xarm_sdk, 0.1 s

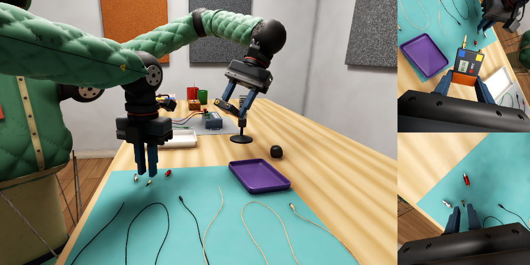R 582 181 39, 0 0 -100, 91 42 0, 18. L 629 419 146, -15 -49 -86, -96 -13 24, 49. Camera 1012 -82 285, -68 67 -31, 70 71 0
right.set_servo_cartesian([581.8, 180.5, 39.1, -179.8, -0.3, 114.6])
right.set_gripper_position(137)
left.set_servo_cartesian([628.6, 418.6, 145.9, 164.2, -26.8, -74.8])
left.set_gripper_position(379)

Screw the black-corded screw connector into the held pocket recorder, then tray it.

right.set_servo_cartesian([582.3, 180.5, 21.5, -179.9, -0.3, 114.7])
left.set_servo_cartesian([628.8, 418.5, 146.1, 164.2, -26.9, -74.8])
left.set_gripper_position(306)
